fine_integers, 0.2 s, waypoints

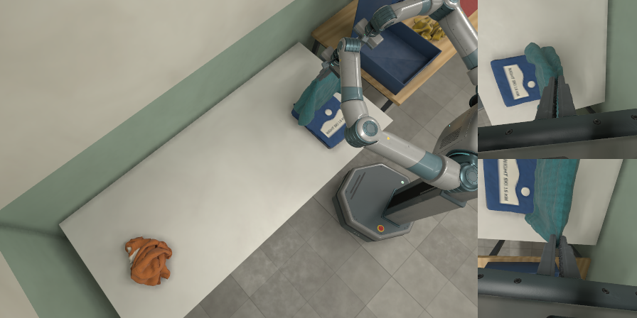R 690 -167 1236, 23 -6 -97, 94 -24 23, 7. L 746 49 1236, 23 -6 -97, 94 -24 24, 5. Base. Camera 602 967 2425, 19 -29 -94, -84 -54 -1
68984,-16677,123561,23329,18044,2154,729,74593,4913,123630,23279,18059,2195,467,0,0,0

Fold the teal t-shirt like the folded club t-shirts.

73310,-17639,123395,22840,17674,2645,696,79064,3891,123396,22830,17698,2692,0,19,21,1
